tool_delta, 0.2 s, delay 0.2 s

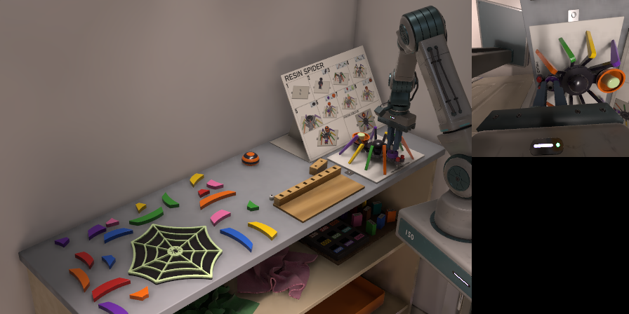R 505 1027 1871, -1 100 -1, -67 0 74, 13. Base. Camera 1108, 0 50 87, 100 0 0

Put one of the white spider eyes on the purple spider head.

R499500507499499500487 B500500500
